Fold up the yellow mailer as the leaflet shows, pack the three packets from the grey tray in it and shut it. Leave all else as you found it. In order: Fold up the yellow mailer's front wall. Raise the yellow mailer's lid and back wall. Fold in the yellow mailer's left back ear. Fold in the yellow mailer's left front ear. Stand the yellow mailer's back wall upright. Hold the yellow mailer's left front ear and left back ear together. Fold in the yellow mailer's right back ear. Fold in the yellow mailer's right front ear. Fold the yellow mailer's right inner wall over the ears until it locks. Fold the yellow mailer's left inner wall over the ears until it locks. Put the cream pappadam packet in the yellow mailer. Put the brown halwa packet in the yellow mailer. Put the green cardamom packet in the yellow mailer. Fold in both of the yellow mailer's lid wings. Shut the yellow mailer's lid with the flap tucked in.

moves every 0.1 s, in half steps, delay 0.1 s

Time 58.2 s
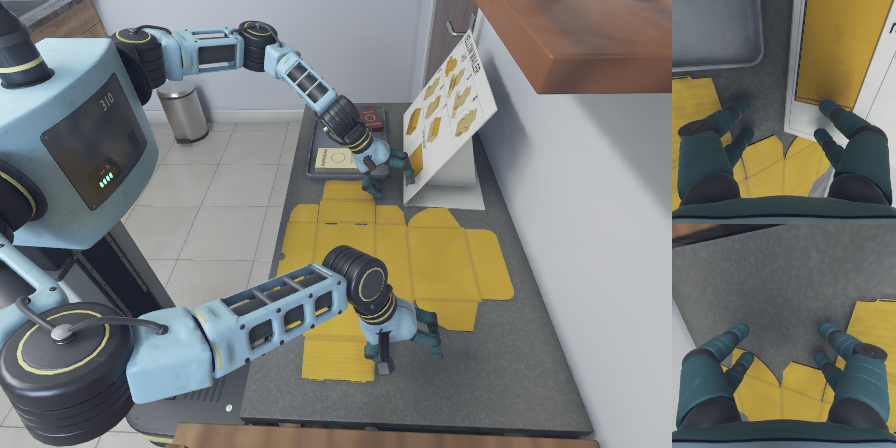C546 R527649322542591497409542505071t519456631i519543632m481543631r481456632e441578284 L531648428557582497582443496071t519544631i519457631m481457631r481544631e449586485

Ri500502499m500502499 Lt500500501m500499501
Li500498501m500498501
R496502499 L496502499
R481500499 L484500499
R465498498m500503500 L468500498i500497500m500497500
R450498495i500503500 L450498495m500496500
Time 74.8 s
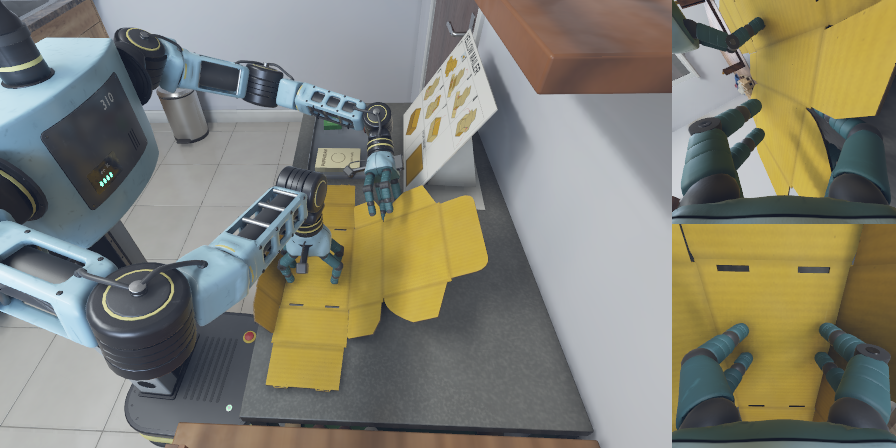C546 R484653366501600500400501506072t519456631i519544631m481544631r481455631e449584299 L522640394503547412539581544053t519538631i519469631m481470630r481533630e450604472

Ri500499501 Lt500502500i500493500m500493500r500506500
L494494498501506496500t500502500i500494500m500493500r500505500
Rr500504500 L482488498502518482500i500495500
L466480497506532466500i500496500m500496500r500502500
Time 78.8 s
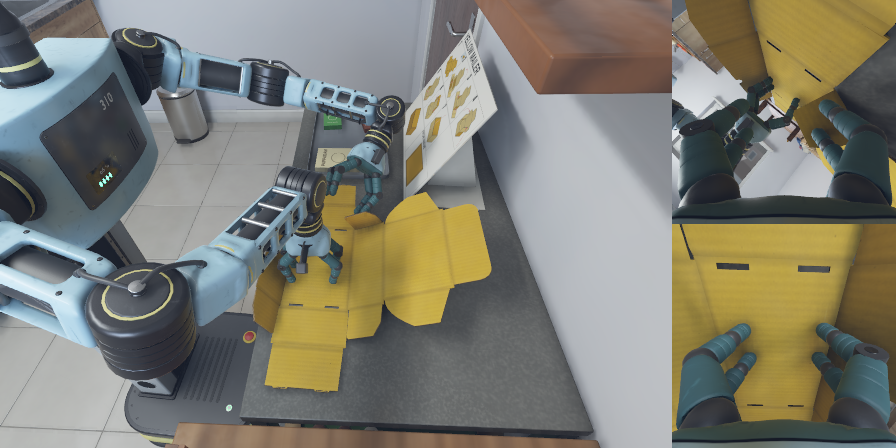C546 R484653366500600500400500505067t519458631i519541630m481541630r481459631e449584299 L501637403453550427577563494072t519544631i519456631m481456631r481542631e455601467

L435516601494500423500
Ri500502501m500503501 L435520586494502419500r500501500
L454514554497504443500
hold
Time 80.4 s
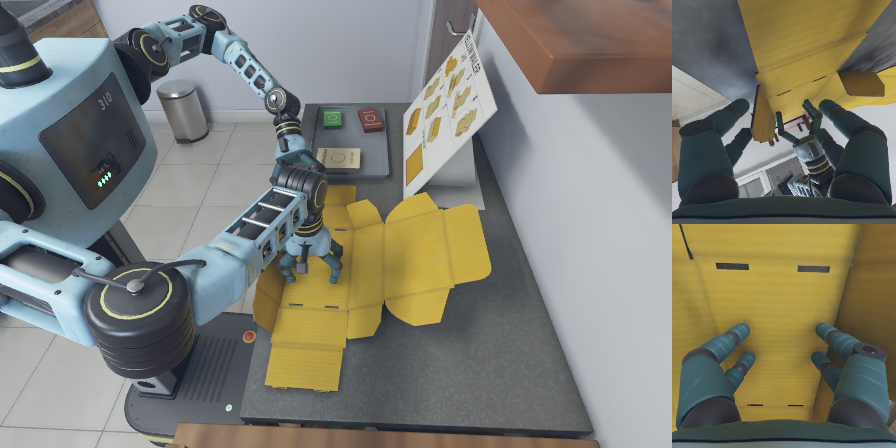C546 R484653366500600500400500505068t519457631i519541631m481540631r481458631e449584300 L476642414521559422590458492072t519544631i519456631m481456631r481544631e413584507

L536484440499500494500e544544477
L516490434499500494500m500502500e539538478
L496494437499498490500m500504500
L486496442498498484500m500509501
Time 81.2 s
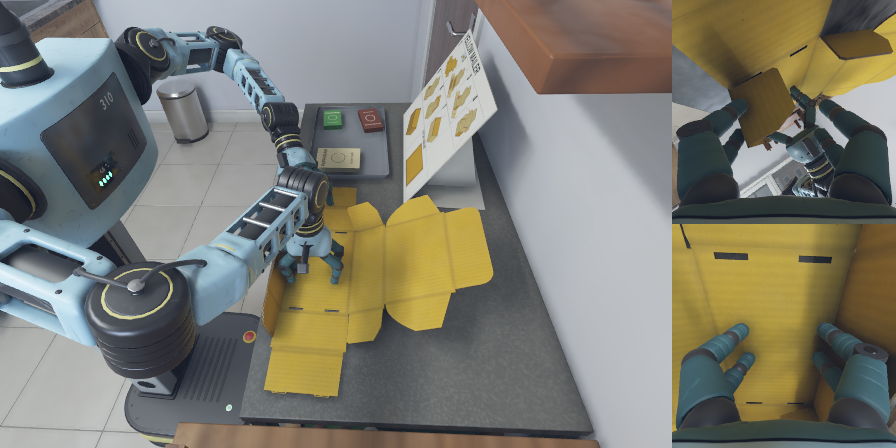C546 R484653366500600500400500505071t519456631i519543631m481541631r481457631e449584299 L480639398530554422581442491073t519544631i519455631m481450630r481544631e421594502

L488496499495498487500i500502501m500513501
L502498526496498502500i500502501m500512501
L510502553498498511500
L510504572499498512500
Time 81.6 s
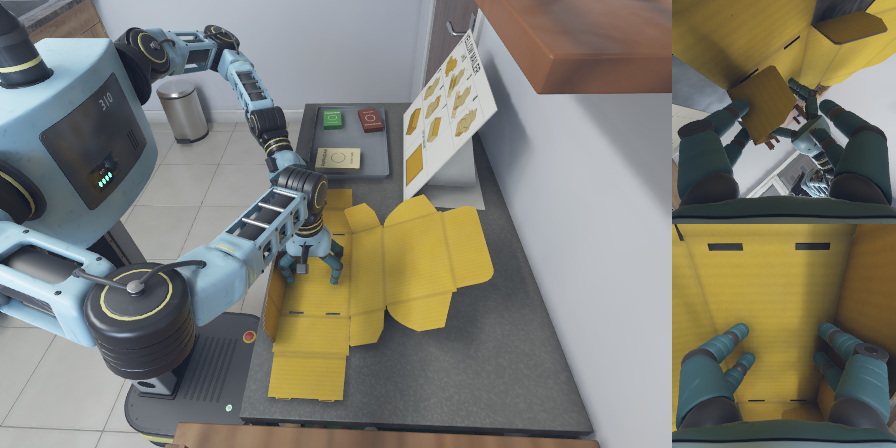C546 R484653366500600500400500505071t519456631i519543631m481542631r481458631e449584299 L478638397535550421575435492072t519544631i519456631m481456631r481544631e419593503

L491506567i500499500m500511500
L469508549m500504500
L452518521499498497500m500494500
L447528496499500494500m500492500
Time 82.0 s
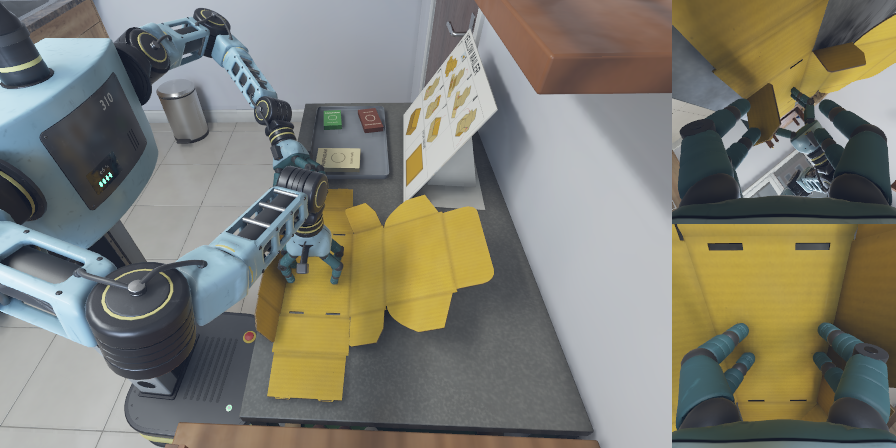C546 R484653366500600500400500505071t519456631i519543631m481542631r481457631e449584299 L477639408533551421579438493071t519544631i519457631m481465632r481544631e413584507

L459524465m500493499
L478514447500500500500
L509500451503498521500m500498500
L534492467504498544500
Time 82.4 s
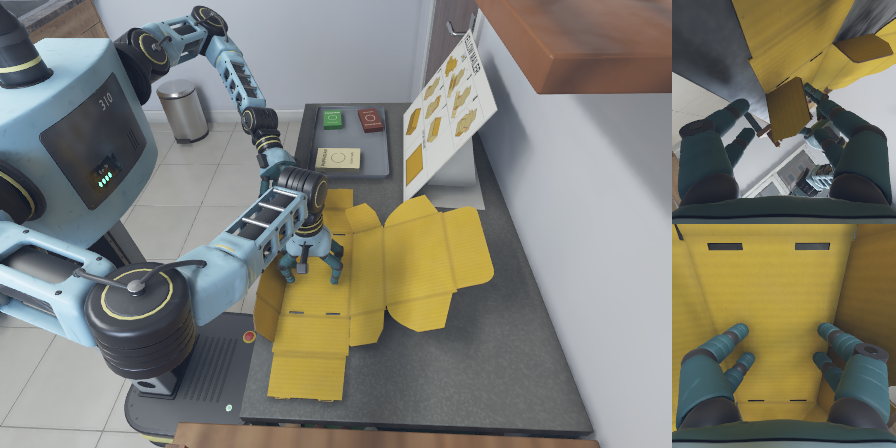C546 R484653366500600500400500505071t519455631i519543631m481542631r481457631e449584299 L469643404534550420577437494072t519544631i519456631m481457631r481544631e413585507

L549490485505500564500m500499500
L546492492505502568500e563534468
L526494501501502544500
L504494512499500512500
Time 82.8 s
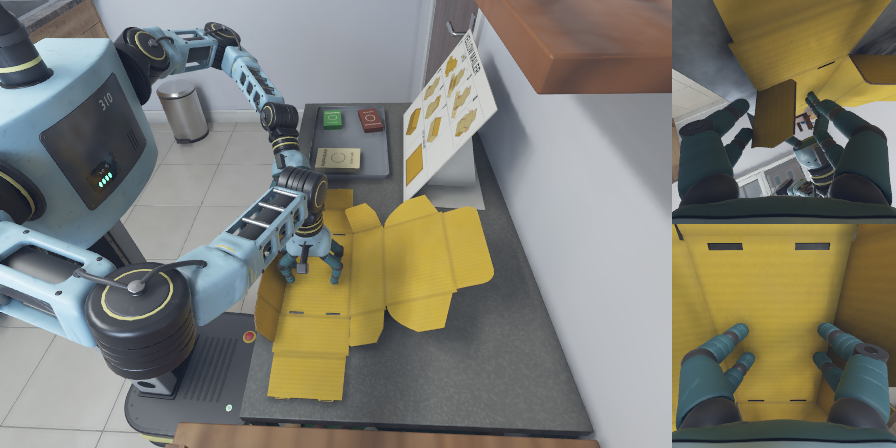C546 R484653366500600500400500505071t519455631i519543631m481542631r481457631e449584299 L476643400517561422593465493072t519544631i519456631m481455631r481544631e422593502

L488496533500500486500m500502500
L485496550501498481500
L497488544508490506500
L513478528518478541500
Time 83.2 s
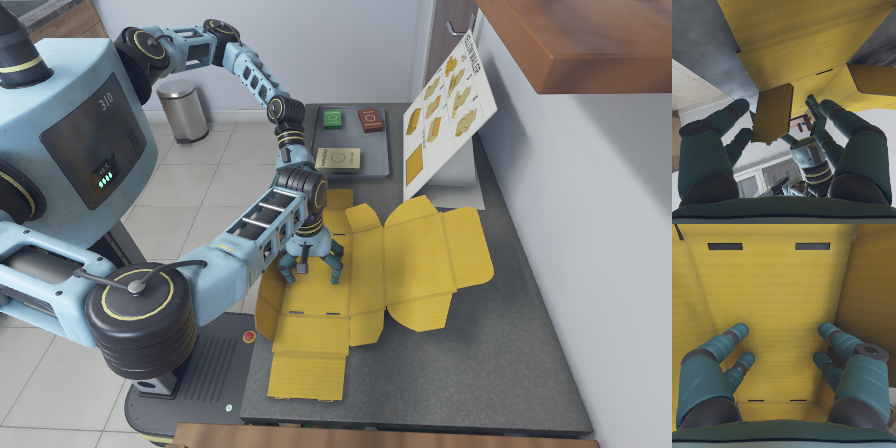C546 R484653366500600500400500505071t519456631i519543631m481542631r481457631e449584299 L476642405516561422594466493072t519544631i519456631m481456631r481544631e419589504

L526466515530464573500
L534458511541454590500
L535454509548444593500
L535456505553436586500
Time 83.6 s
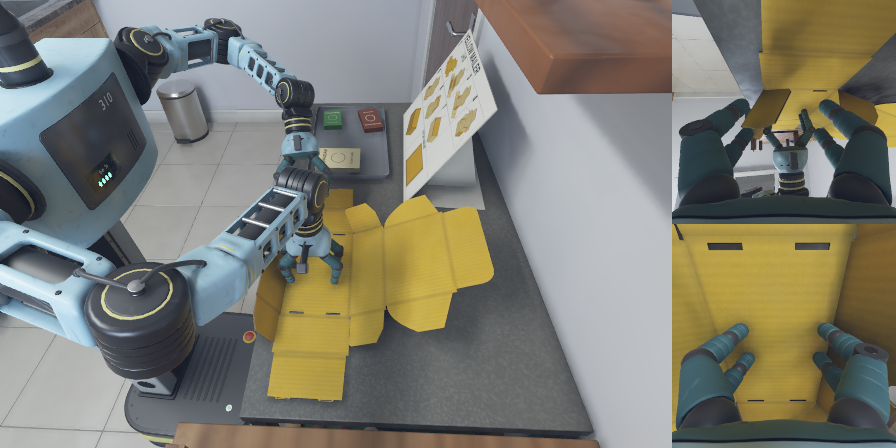C546 R484653366500600500400500505071t519455631i519543631m481542631r481457631e449584299 L479638410505576435600501508072t519544631i519456631m481456631r481544631e425589502

L531462494557426570500
L526472483561416553500e592488427
L520480470561408534500e582480428
L517488463560404519500
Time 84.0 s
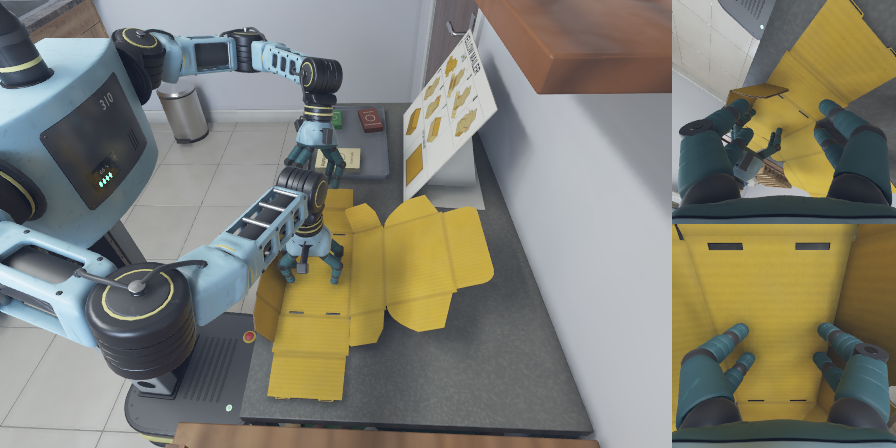C546 R484653366500600500400500505071t519456631i519543631m481542631r481457631e449584299 L484631410488591461578533554072t519544631i519456631m481456631r481544631e442591490

L515492460554402505500
L514500458550406497500
L510516463538426494500
L506532473524450492500
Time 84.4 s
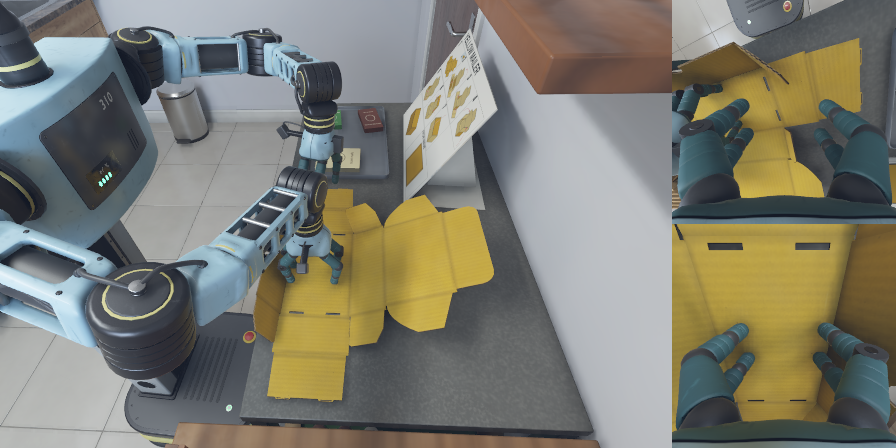C546 R484653366500600500400500505071t519456631i519543631m481542631r481457631e449584299 L487630404495599490530511595072t519544631i519456631m481456631r481544631e454588476

L501528484511474495500
L499516494504490498500
L498504499
hold
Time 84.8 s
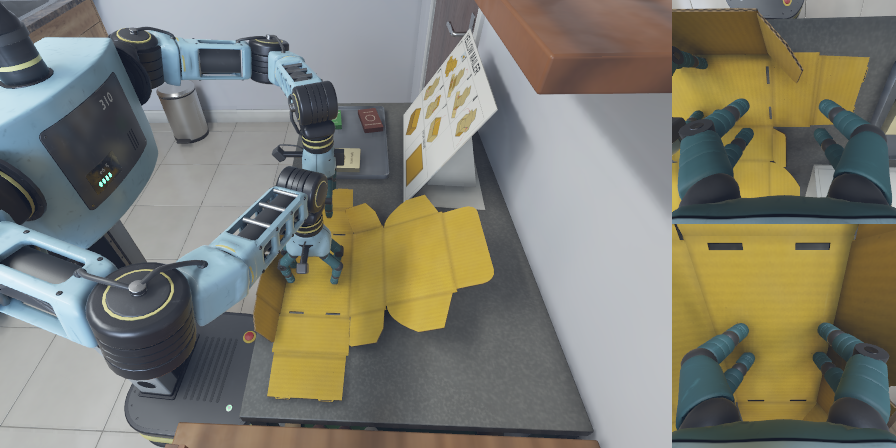C546 R484653366500600500400500505071t519456631i519543631m481542631r481457631e449584300 L488634401499600500507500600072t519544631i519456631m481456631r481544631e458588470

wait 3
L500500500
hold
hold
L502508530493504493500
L500518560484506484500
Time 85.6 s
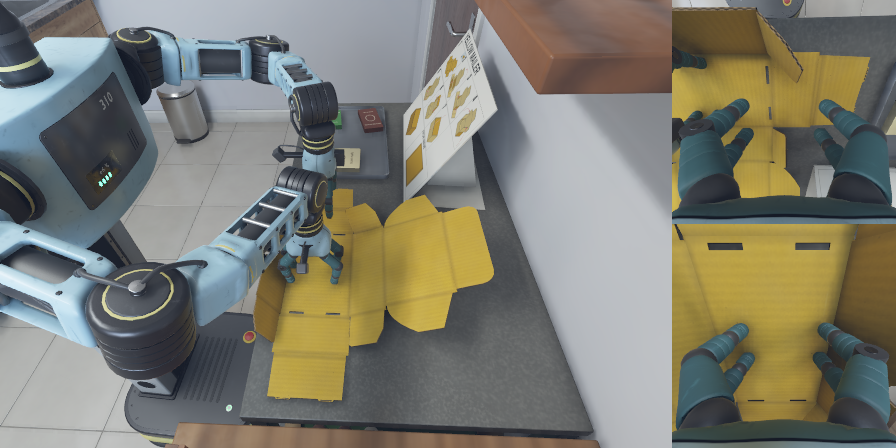C546 R484653366500600500400500505071t519456631i519543631m481542631r481457631e449584299 L489635401500600500508500600072t519544631i519456631m481456631r481544631e458589470

L498530588476508474500
L494538595474510470500
L483542583479508467500
L473538561485506468500
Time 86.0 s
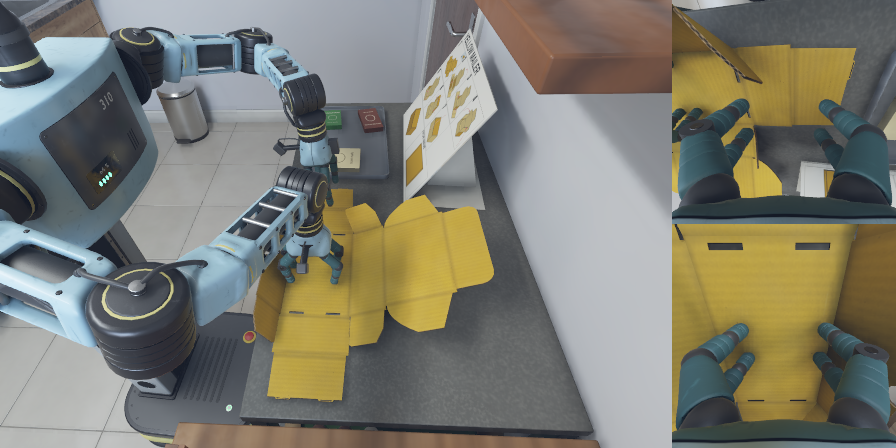C546 R484653366500600500400500505071t519456631i519543631m481542631r481457631e449584299 L489640415514598486514512598072t519544631i519456631m481456631r481544631e446590487

L468530526491504477500
L472522495
L483514464
L492504444
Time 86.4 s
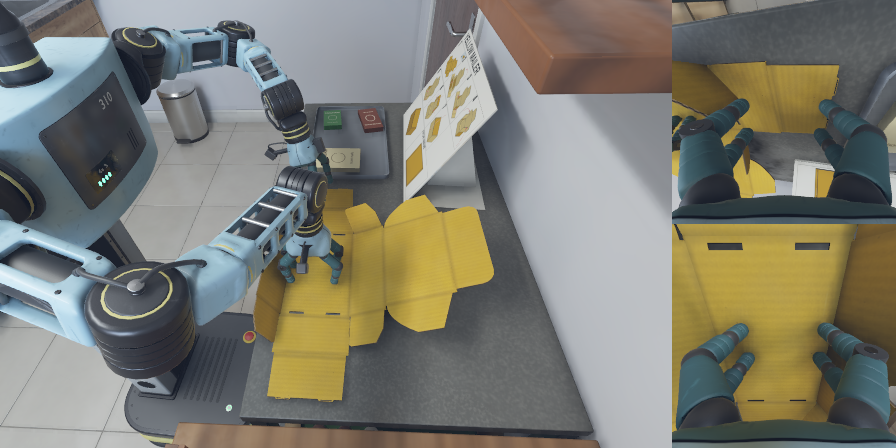C546 R484653366500600500400500505071t519455631i519543631m481542631r481457631e449584299 L484645420527594480518516597072t519544631i519456631m481456631r481544631e433589498

L496500435
L495496432
L490498436e543516457
L486500442e538512461
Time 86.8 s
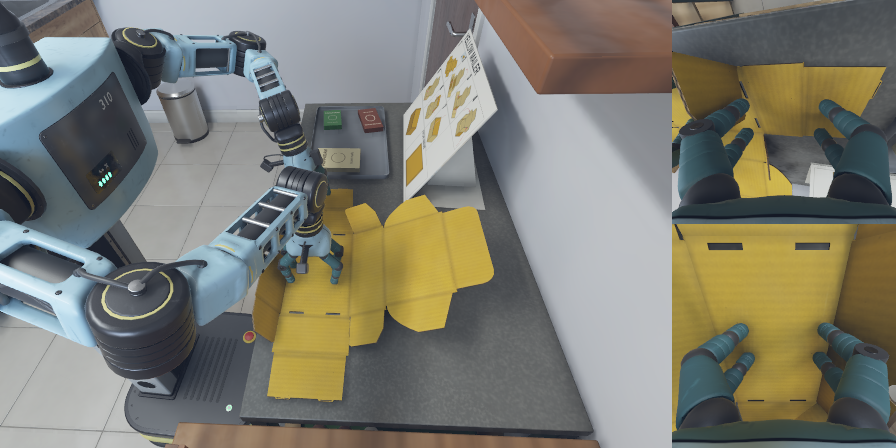C546 R484653366500600500400500505071t519455631i519543631m481542631r481457631e449584299 L483646409526594480518515597072t519544631i519456631m481456631r481544631e440593491

L481504449
L479506457
L480508465i500497500
L482508476
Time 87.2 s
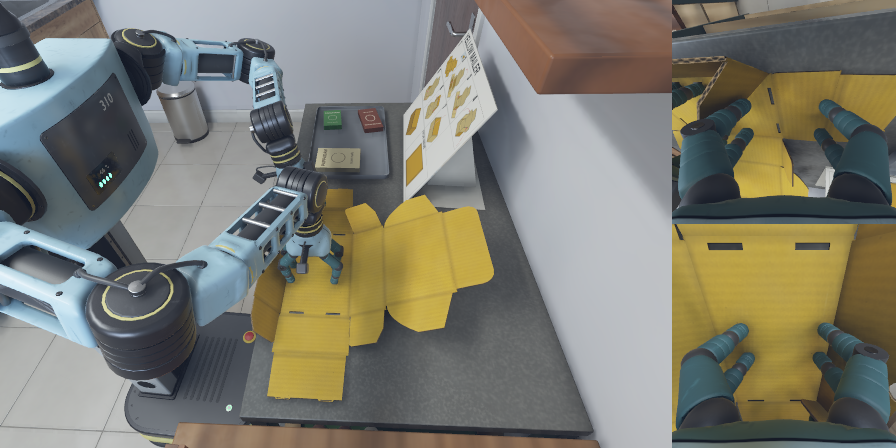C546 R484653366500600500400500505071t519456631i519543631m481542631r481457631e449584299 L480646400526594480518515597070t519544631i519458631m481456631r481544631e445595485

L494502498
L507494519i500497499
L520488545i500497499
L527484564501500503500
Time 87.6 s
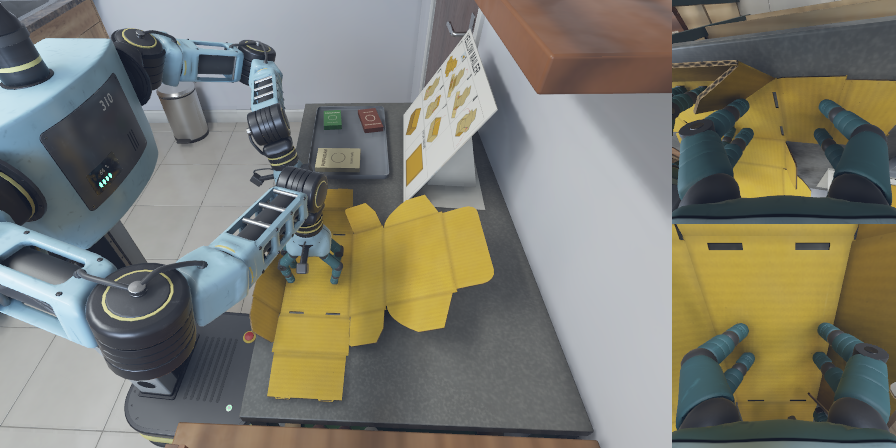C546 R484653366500600500400500505071t519456631i519543631m481542631r481457631e449584299 L480646400526594480518515597072t519544631i519456631m481456631r481544631e446596484

L526476573506496509500
L525464570510492517500i500500501
L525448541518490524500i500501501
L526438508520488531500
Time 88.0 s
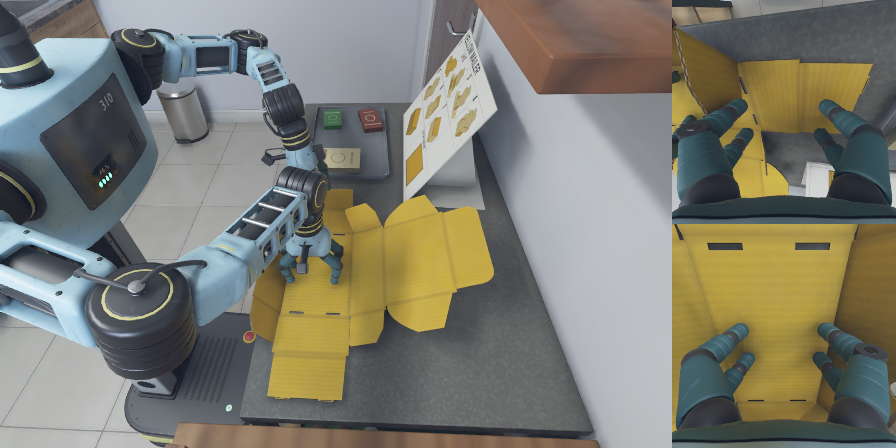C546 R484653366500600500400500505071t519455631i519543631m481542631r481457631e449584299 L485642413521597484514513598074t519544631i519454631m481456631r481544631e441592490

L521446461524488533500
L514466430524490533500i500501500
L504488416517494521500e569496397
L498504424e545498422
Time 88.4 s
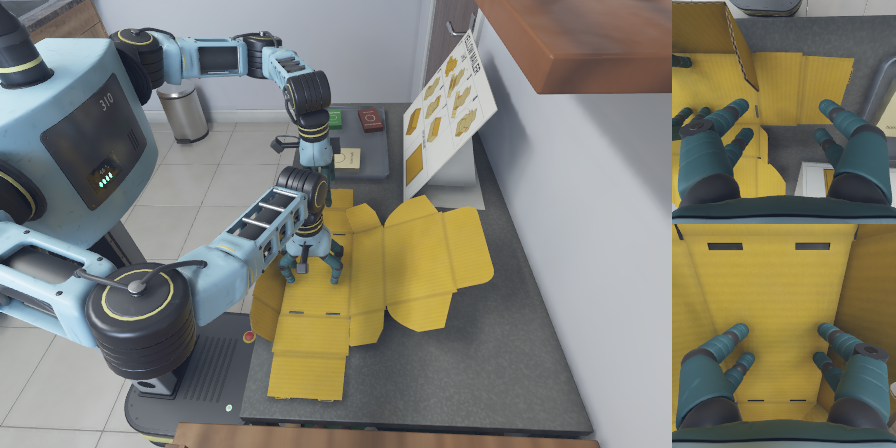C546 R484653366500600500400500505071t519456631i519543631m481542631r481457631e449584299 L488634406502600498506502600072t519544631i519455631m481456631r481544631e453589478

L496506452
L497504479500500500500
hold
hold
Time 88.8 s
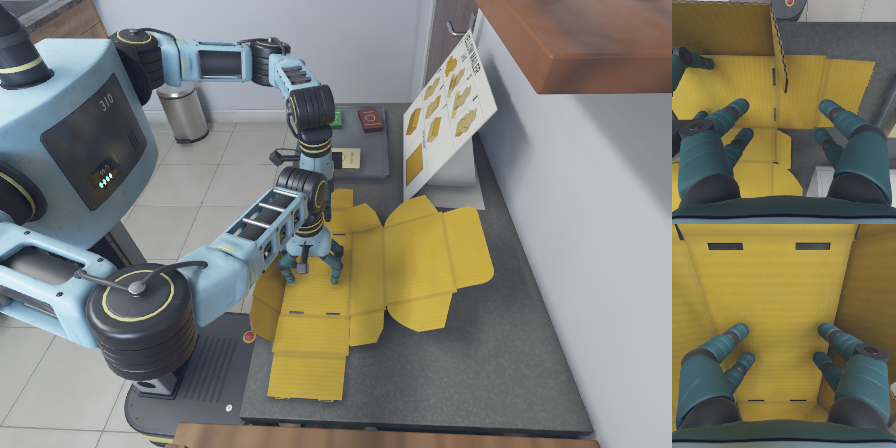C546 R484653366500600500400500505071t519456631i519543631m481542631r481457631e449584299 L487634398500600501505499600072t519544631i519456631m481456631r481544631e458589468

hold
L497528501
L496554499498498499500
L496574499
L497576501498500499500
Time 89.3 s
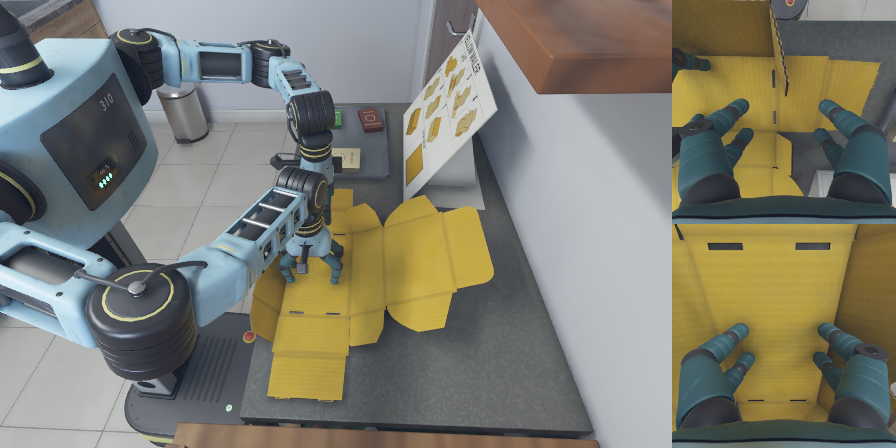C546 R484653366500600500400500505071t519456631i519543631m481542631r481457631e449584299 L487639398500600500505500600072t519544631i519456631m481456631r481544631e458591468

L499566502
R496504495 L500554500
R495472475506504499500e490484469 L498540499
R496436449514510500500e474466432 L498530499
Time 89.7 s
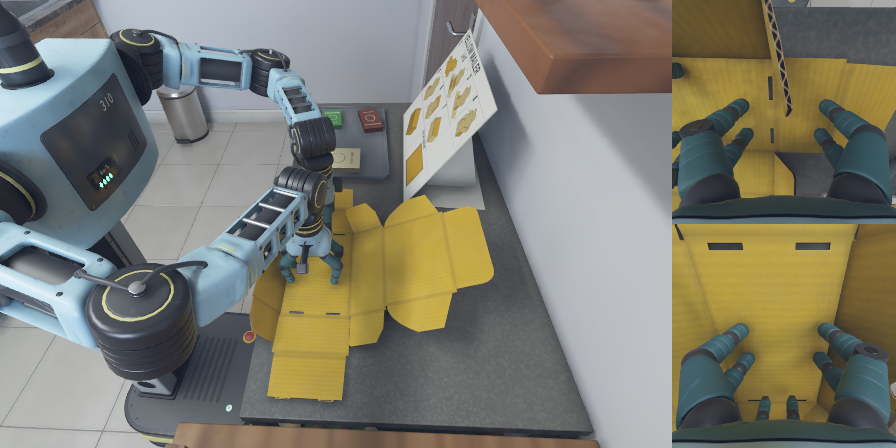C546 R484653366500600500400500505071t519456631i519543631m481542631r481457631e449584299 L487651398500600500505500600072t519544631i519456631m481456631r481544631e456596468

R505418417532524500500i500501500m500502500r500499500e446474391 L497516498
R520428395548536501500m500501500e417492369
R547450384563548506500m500501500e404514378
R570466386576556513500
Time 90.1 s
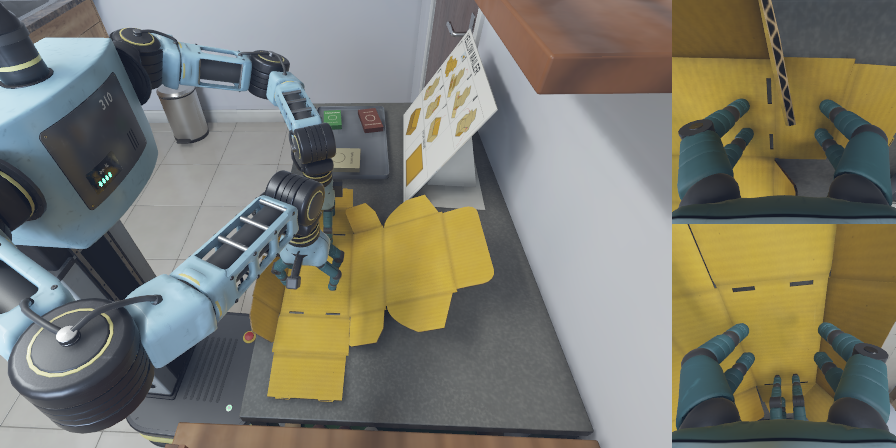C546 R484642354502599516401499517071t519456631i519544631m481544631r481457631e440580283 L487653398500600500505500600072t519545631i519456631m481456631r481545631e456596468

R586474387581558519500
R591478390583558524500 Lt500498501
R594486399582560536500 Li500499500m500499500r500498500
R596500418576564549500 Lr500498501
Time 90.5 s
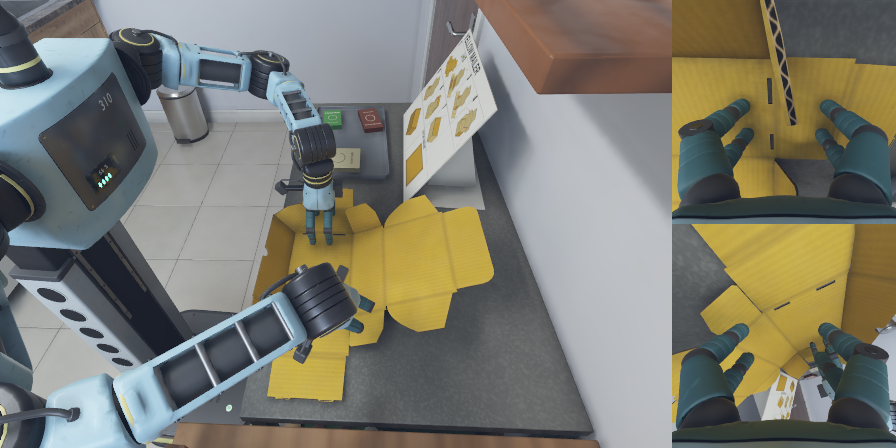C546 R498636335505581558413474543072t519456631i519544631m481544631r481456631e427585270 L487653398500600500505500600072t519545631i519457631m481457631r481545631e456596468

R598522455562570569500 Li500498501
R590540495546568579500 Lt500497501r500498501
R562536544532546563500
R531520579522524532500 L496514502r500497500
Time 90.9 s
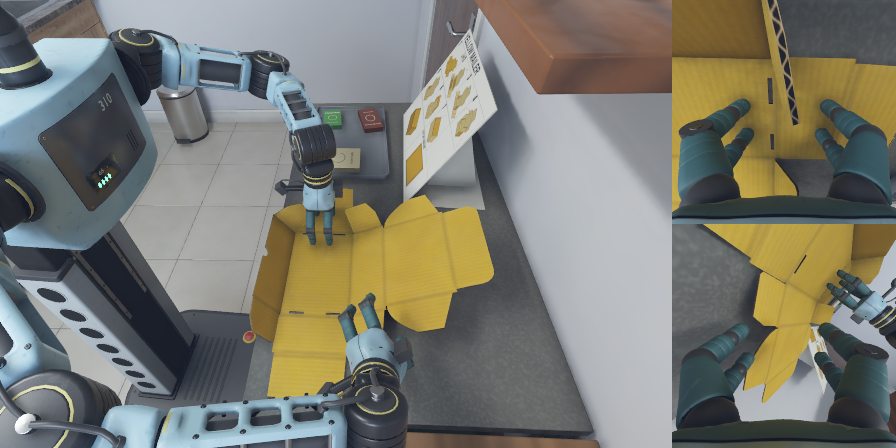C546 R514638325509555583452429552072t519456631i519544631m481544631r481456631e434593279 L487653398500600500505500600072t519546631i519457631m481456631r481545631e456596468

R512506597 Lt500497500i500497500
R502498598504500498500 Lt500497500
R486488570498488482500 Lt500497500
R469478539494476462500
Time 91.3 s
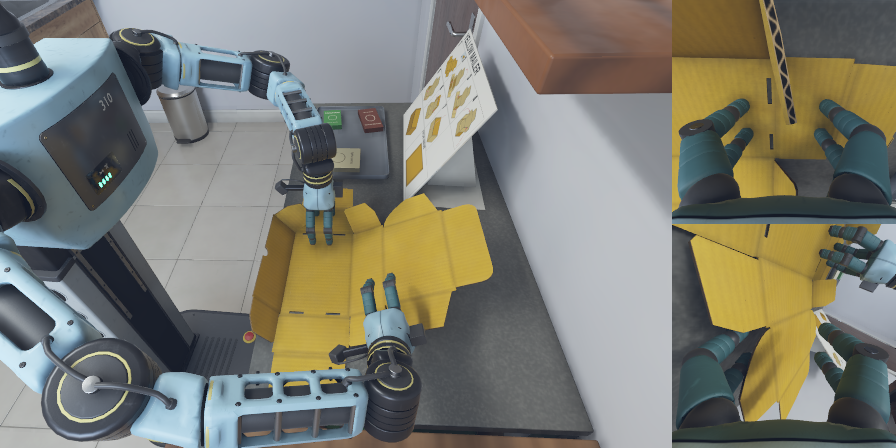C546 R519640340510548587468418548072t519456631i519544631m481544631r481456631e439597287 L487653398500600500505500600072t519545631i519456631m481456631r481544631e456596468

R446474512489464444500
R430478504486456435500
R422490501484452431500r500502501
R422506498484450431500r500503501 Lt500496500i500497501m500499501
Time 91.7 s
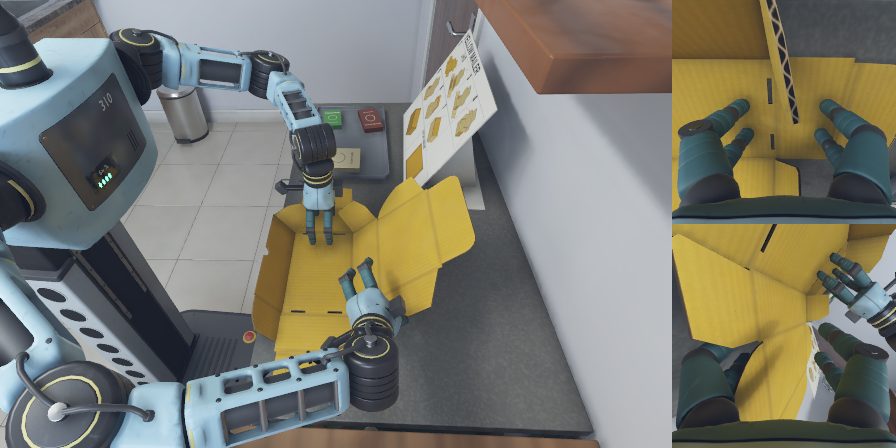C546 R511637344509550586438435545072t519456631i519544631m481544631r481454630e433596279 L487653398500600500505500600072t519545631i519456631m481457631r481544631e456596468

R428520492484448434500
R435532490481446434500r500503501
R445546485472446431500
R455556484463450429500r500503501
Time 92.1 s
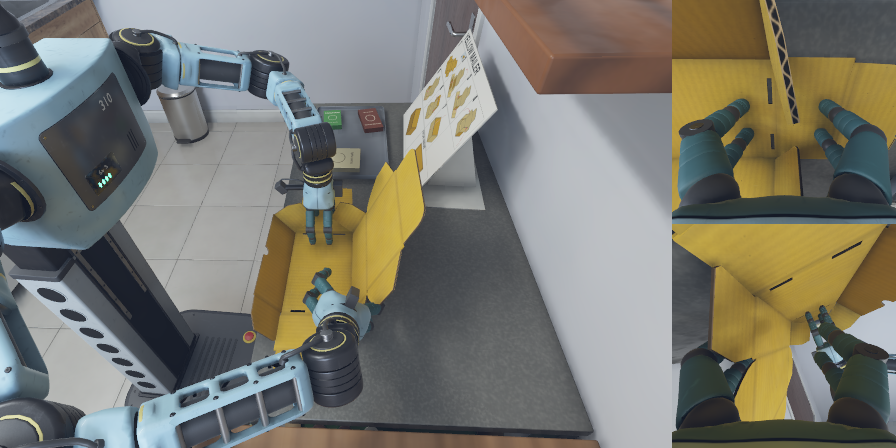C546 R499640343506556582408472526073t519455631i519544631m481544631r481455631e424596272 L487653398500600499505501600071t519544631i519456631m481457631r481544631e456596469

R468546490470464448500
R479530498r500505501
R490522501r500506500 Lm500498500
R494522501r500507500 Lt499497501
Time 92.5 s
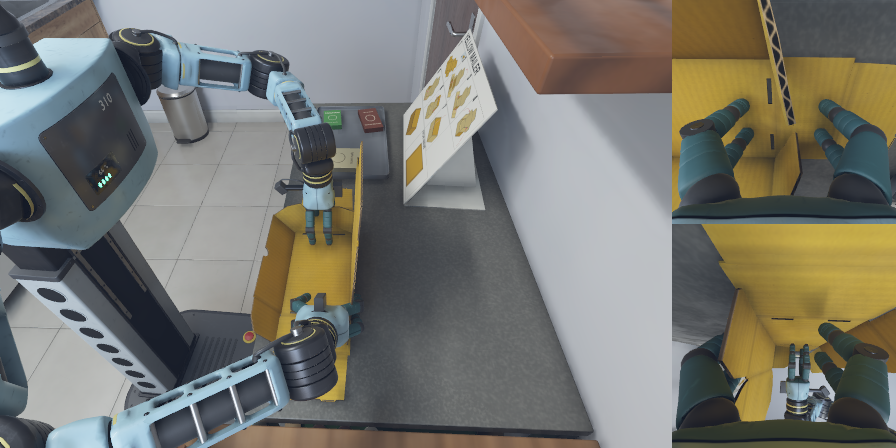C546 R493648340509567574400507507072t519455631i519544631m481544631r481452631e420596268 L487653398500600500505500600071t519544631i519456631m481456631r481544631e456596468

R497520501497498501500r500508500 Li500497500
R497512501r500509500
Rr500509500
Rt500501500r500510500 Lt500498501
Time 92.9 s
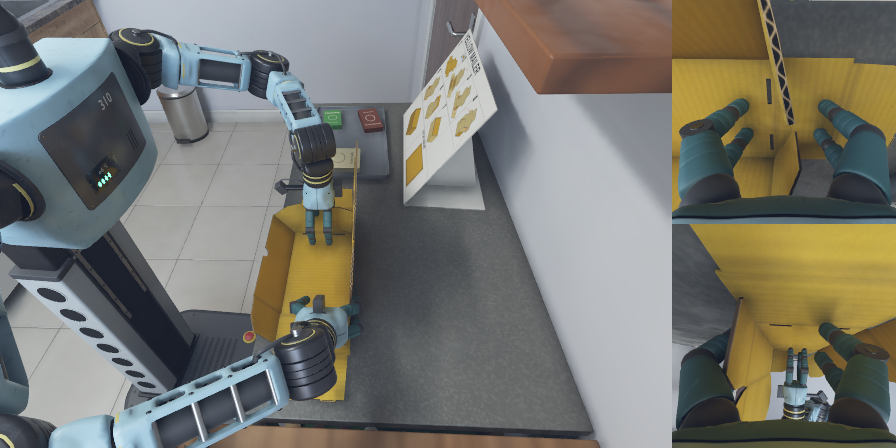C546 R493649340509568573400507506072t519455631i519544631m481544631r481453631e420597269 L487653398500600500505500600071t518543631i519456631m481456631r481543631e456596468

Rr500510500
Rr500510500 L498512499t500497496i500502494m500503494r500496493
Rr500511500 L498508499t500496491i500504493m500504493r500496491
L498498499498498499500t500495491i500506491m500506491r500497491
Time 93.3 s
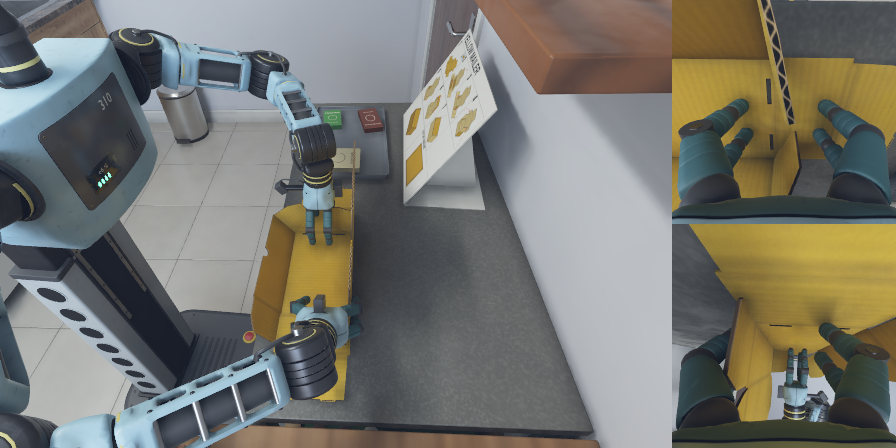C546 R493649340509568573400506506072t519456631i519544631m481544631r481454631e420597269 L487653398500600500505500600072t518543631i519455630m481455630r481542630e456596468

Rt500501501 L497486498t500495492i500507492m500507492r500496492
L496480499t500494493i500506492m500506492r500495493
Rr500510501 L497484498t500494494i500506494m500506494r500494494
L497488498t500493494i500506494m500506494r500493494
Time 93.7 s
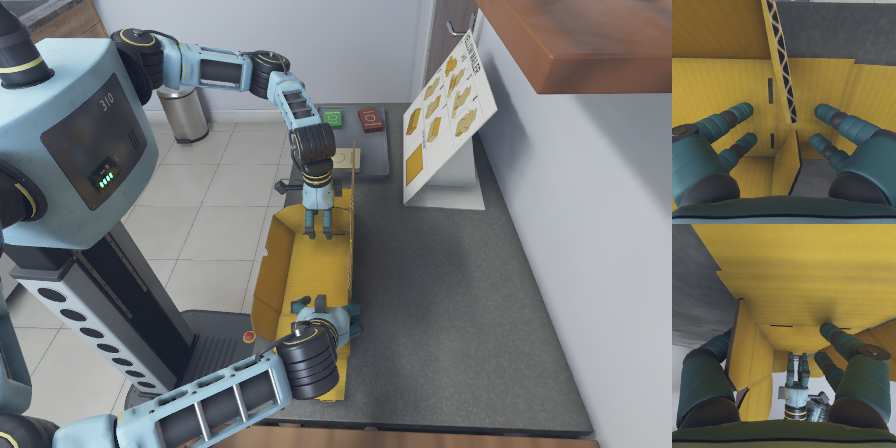C546 R493649340508568573400506506072t519457632i519545631m481544631r481455631e420597269 L487652398500600500504500600056t518536619i519463620m481463620r481536619e456596468

Ri500499501 L497492498t500494495i500507495m500507495r500494495
Rt500499499i500498501 Lt500496495i500506495m500506495r500495495
L497498498t500497497i500504496m500504496
Lt500498497i500503497m500503497r500498497
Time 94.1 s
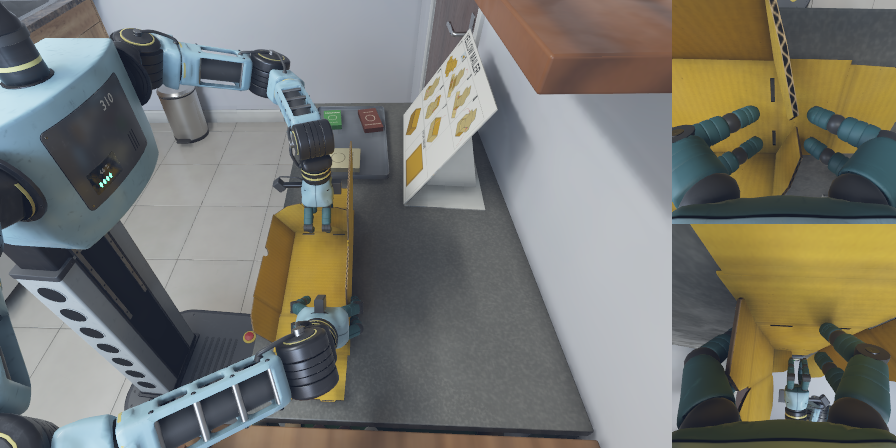C546 R493649340508568573400506506072t519457632i519545631m481544631r481456631e420597269 L487651398500600500504500600041t518528612i519471614m481471614r481528613e456596468

Lt500497498i500502498m500502498r500497498
Lt500496499i500503498m500503498r500497498
L498500499t500496499i500503498m500503498r500496498
L497500498t500495500i500503499m500503499r500496499
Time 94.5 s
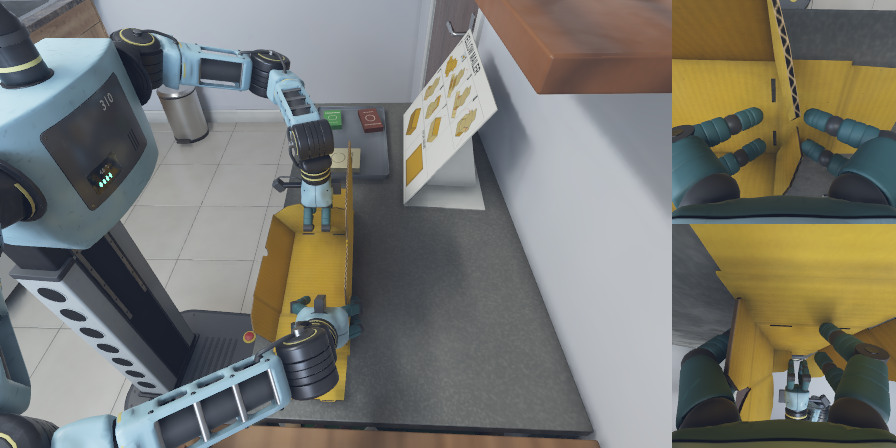C546 R493649340508568573400506506072t519456631i519545631m481544631r481456631e420597269 L487651398500600500504500600034t518524609i519474610m481474610r481525610e456596468

Lt500495499i500503499m500504499r500495499
Rr500509499 L496502499t500495500i500505500m500505500r500495500
L496502499t500495500i500505500m500505500r500495500
Lt500495500i500505500m500505500r500495500
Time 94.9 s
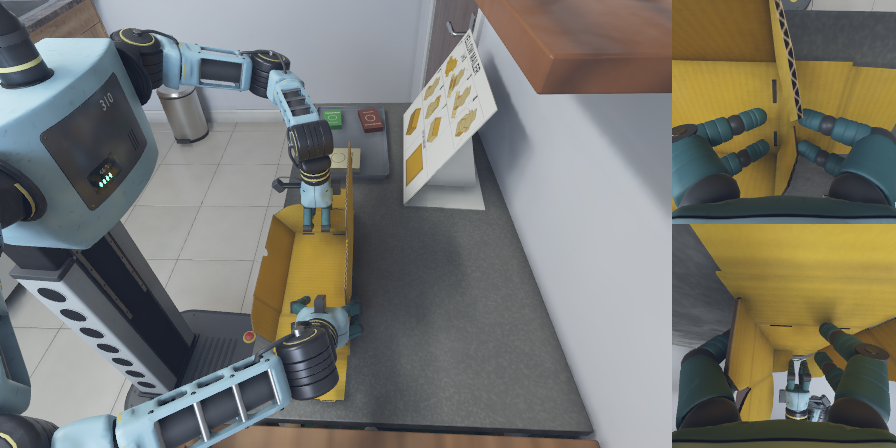C546 R493649340508568573400506506073t519456631i519545631m481544631r481456631e420597269 L486651397500600500504500600024t518518609i519478609m481478609r481520609e456596468

Ri500498500r500509500 L496500499t500495500i500505500m500505500r500495500
Lt500495500i500505500m500505500r500495500
Rr500508500 Lt500495500i500505500m500505500r500495500
Ri500497501 Lt500495500i500505500m500505500r500495500
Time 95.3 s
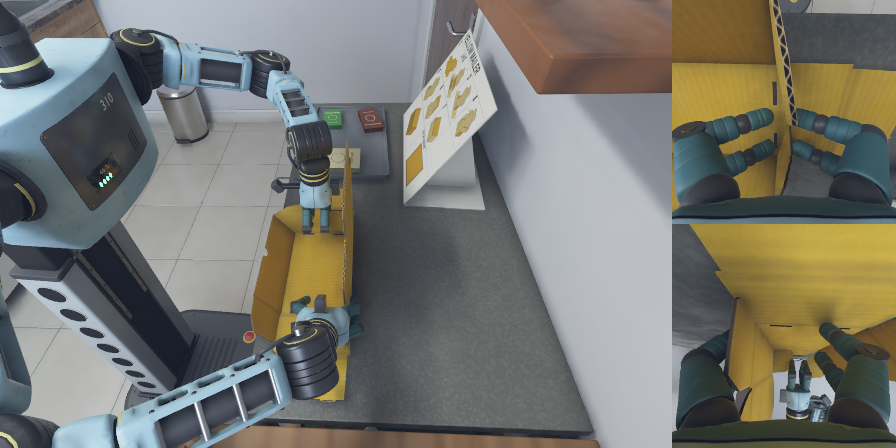C546 R493650340508568573400506506073t519456631i519545631m481544631r481457631e420597269 L486651397500600500504500600012t518512609i519484609m481484609r481515609e456596468

Lt500495500i500505500m500505500r500495500
Lt500495500i500505500m500505500r500495500
Li500505500m500505500r500495500
Rr500508501 Lt500501500i500500499m500505500r500500499
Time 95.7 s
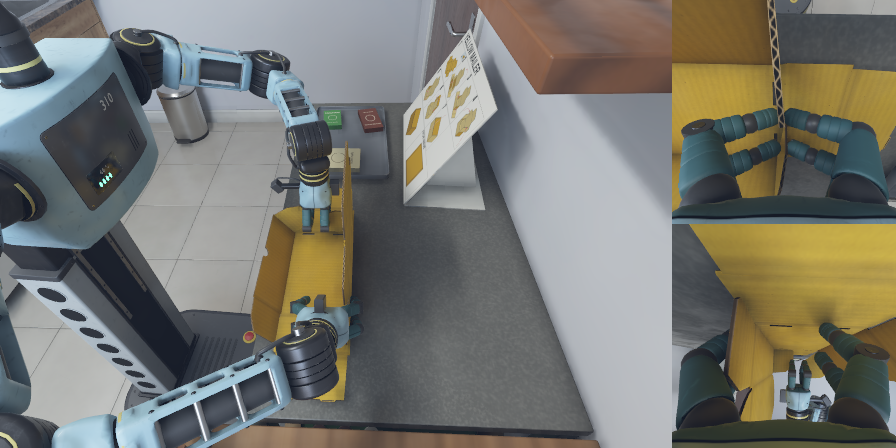C546 R493649340508568573400506506072t519456631i519544631m481544631r481457631e420597269 L486651397500600500504500600001t518506609i519489609m481490609r481510609e456596468

Lt500499499i500502498m500501499r500499499
Lt500497497i500504497m500502497r500496497
Rr500507500 Lt500495497i500507496m500504496r500493496
Lt500495497i500507496m500505496r500493495
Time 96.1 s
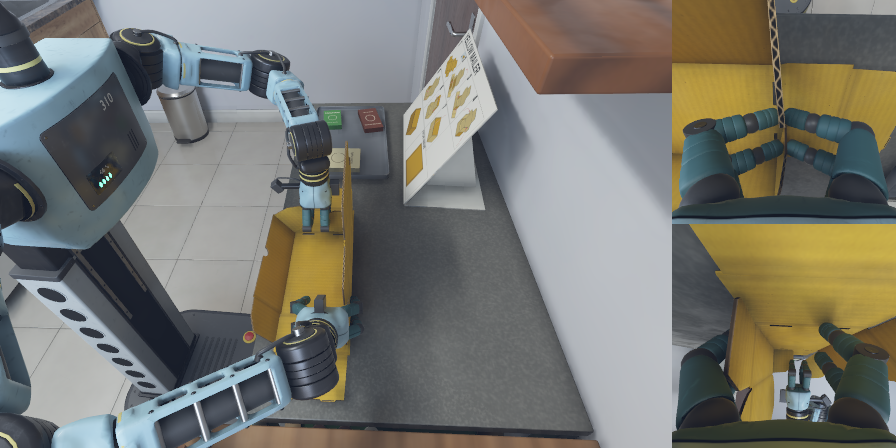C546 R493649340508568573400506506072t519456631i519544631m481544631r481457631e420597269 L486651397500600500504500600000t518506609i519490609m481492609r481509609e456596468

L501500498r500494496
L503502499
L506506499
L508510498
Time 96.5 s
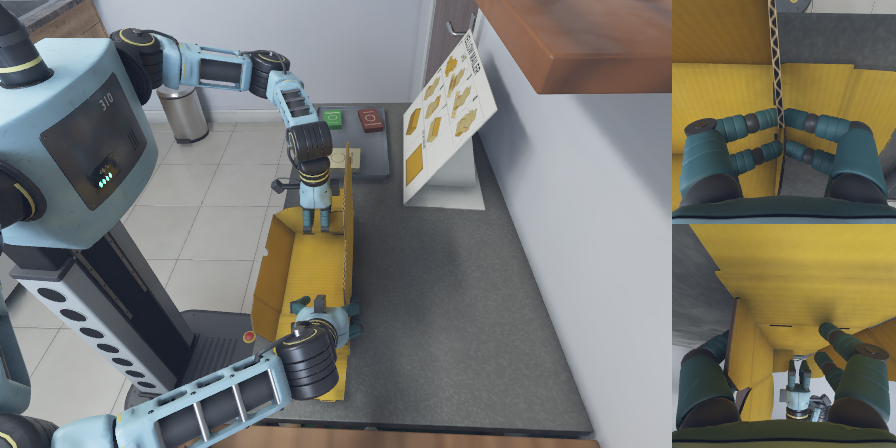C546 R493649340508568573400506506072t519456631i519544631m481544631r481456631e420597269 L486651397500600500504500600000t519505609i519491609m481492608r481507609e456596468

L511516498
L512520496
L513524495
Rt500501501 L512526496
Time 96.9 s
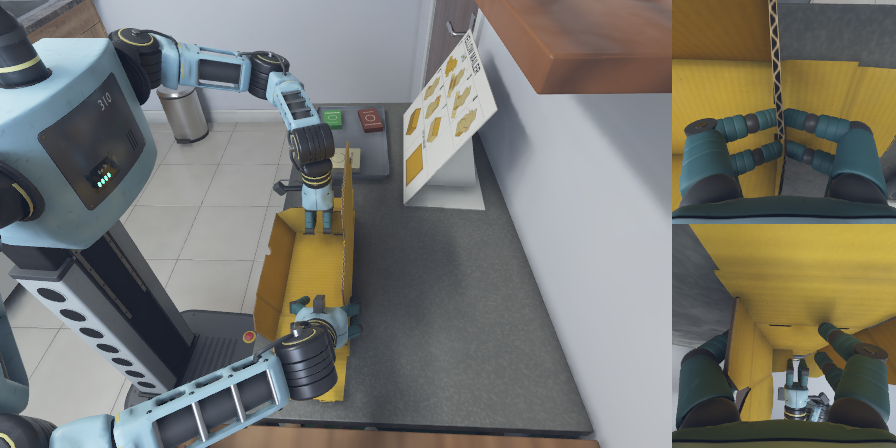C546 R493649340508568573400506506072t519456631i519544631m481544631r481456631e420597269 L487653397501600500504500600000t519505609i519491609m481493607r481507608e456596467

L511526495
L508528496m500503499r500496498
Rr500508500 L503528495
L502528494
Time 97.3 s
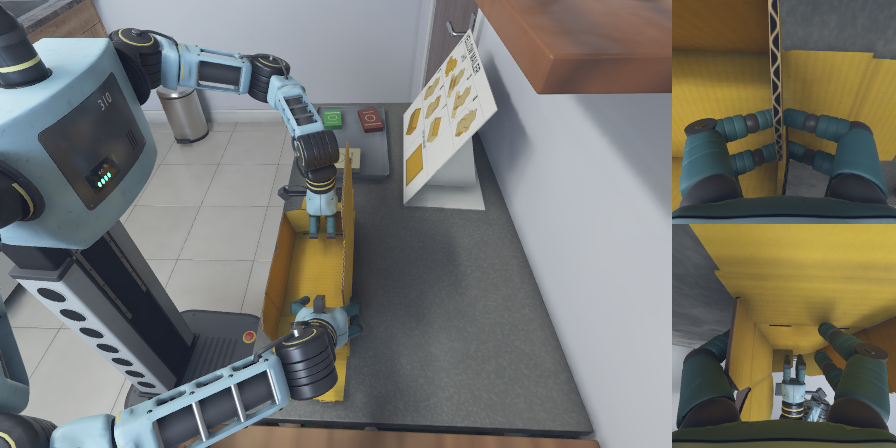C546 R493649340508568573400506506071t519456632i519544631m481544631r481456631e420597269 L489656396501600500504500600000t519505609i519491609m481493607r481507607e457598466

Ri500498500 L499524494
L498522496
Rt500500499
L497514498
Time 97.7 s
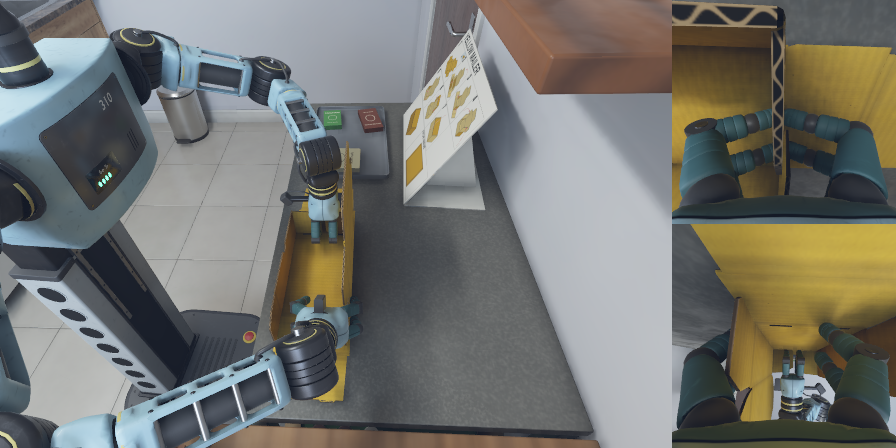C546 R493649340508568573400506506072t519456632i519544631m481544631r481456631e420597269 L490659396501600499504501600000t519505609i519491609m481493606r481508606e457599465

Lt500496497i500507495m500502500r500496500
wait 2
L497508498t500498499i500503498m500501500r500498500
Ri500498501 L497502498t500500501i500500501m500500499r500500499
Rt500499500 L497500498t500502501i500498501m500498500r500502500
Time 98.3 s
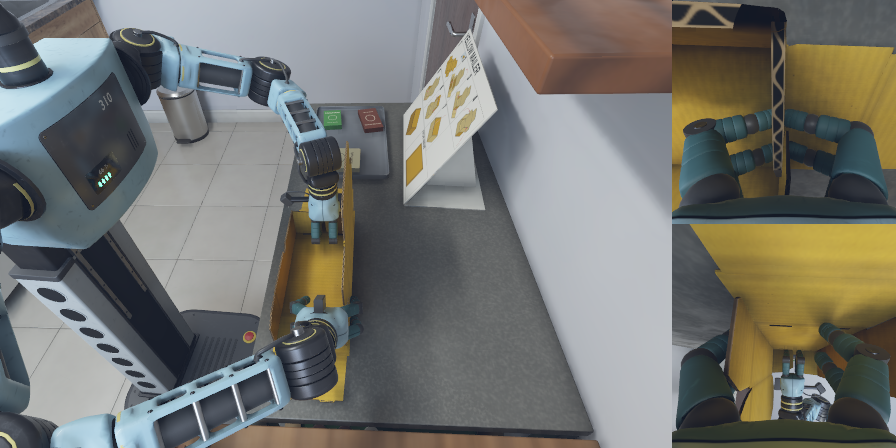C546 R493650340508568573400506506072t519456631i519544631m481544631r481456631e420597269 L490659396501600499504501600000t519505608i519491608m481493607r481508607e457599465

L496498499t500504500i500496500m500496500r500504500
L495492504t500510500i500490500m500489501r500510501
L494486506t500512499i500489500r500512501
L491478506t500509501i500495501m500494502r500508502
